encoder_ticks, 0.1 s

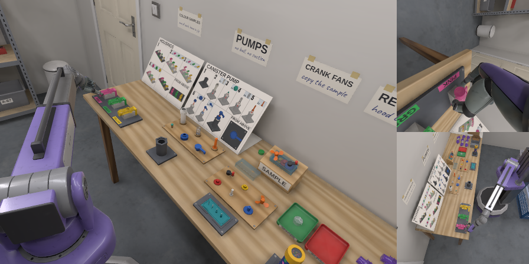R joints -52 85 274 -34 -51 -35, 667 601 47, 67 -44 -59, 26 89 -37, 19, tips 16 19 122, 15 74 123, 7 32 76, -8 29 68, -17 31 59. Torso joints 589. Base. Camera -45 -410 745, 69 35 -63, 52 -85 10
1458,3013,274,1664,1471,1654,19,16,19,122,15,74,123,7,32,76,-8,29,68,-17,31,59,589,0,0,2048

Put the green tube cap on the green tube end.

1458,3013,274,1664,1471,1654,19,15,20,122,15,74,123,7,33,80,-9,30,75,-17,32,68,589,0,0,2048
